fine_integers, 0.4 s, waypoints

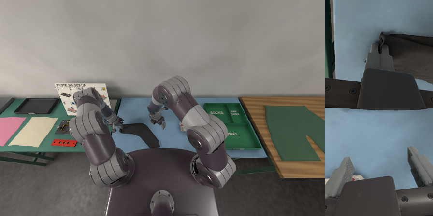R 371 33 138, 4 -6 -100, 64 77 -2, 94. L 395 349 15, 0 -9 -100, 5 -99 9, 4. Base. Head 0 56. Camera 13 2 867, 56 0 -83, 0 -100 0
37108,3269,13795,10448,28968,-648,9389,39474,34869,1535,30499,769,23,402,0,0,0,7,9709

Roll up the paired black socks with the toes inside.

43612,6630,12733,-22,28745,-250,9389,39347,34771,1221,30556,755,-51,27,72,-22,5,17,9723
